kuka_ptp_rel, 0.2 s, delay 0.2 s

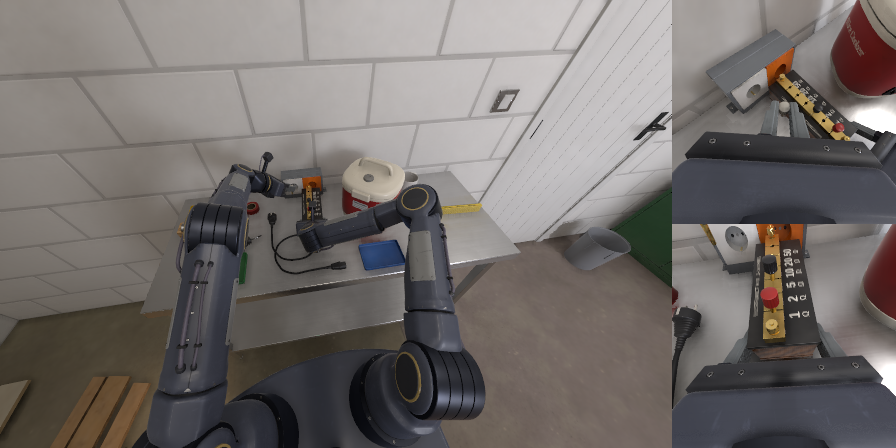R joints 14 70 41 96 41 -64 109, 651 -86 31, 81 -12 -57, -15 -99 0, 80. L joints -25 70 -41 49 73 50 98, 750 -23 137, 46 -62 -64, -80 -60 0, 15. Torso joints 536. Base. Camera 51 -21 688, 64 -17 -75, -26 -97 0

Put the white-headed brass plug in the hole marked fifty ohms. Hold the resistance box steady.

R: GRIP(67.5)
L: PTP_REL {A1 0.01, A2 0.02, A3 -0.01, A4 -0.05, A5 -0.01, A6 0.01, A7 0.03}
L: GRIP(0.0)
